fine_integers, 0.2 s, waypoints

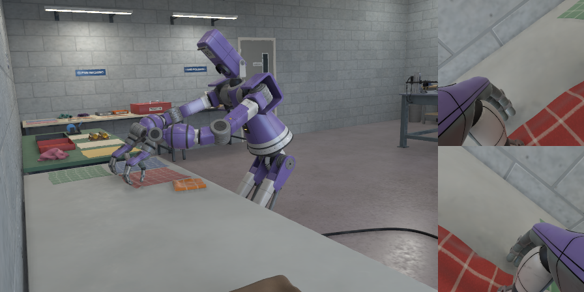R 718 -115 830, 3 0 -100, 100 3 3, 42, tips 15 19 125, 21 75 126, 4 75 125, -13 75 122. L 710 111 831, 3 0 -100, -100 -4 -3, 41, tips 14 -19 124, 21 -75 125, 4 -75 125, -13 -75 122. Base. Camera 1115 1665 1257, -47 -86 -18, -87 48 -5
71799,-11521,82983,21672,22395,284,4160,1464,1858,12455,2085,7488,12564,416,7549,12542,-1259,7531,12182,71019,11093,83066,-22475,21591,-359,4149,1445,-1870,12414,2095,-7526,12502,414,-7511,12490,-1299,-7510,12193,0,0,0

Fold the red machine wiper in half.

71948,-11415,82583,21645,22466,332,4214,1475,1833,12456,2081,7553,12561,419,7557,12538,-1255,7538,12178,71062,10994,82716,-22497,21614,-309,4174,1457,-1843,12416,2092,-7534,12499,417,-7519,12486,-1296,-7517,12190,-3,12,0
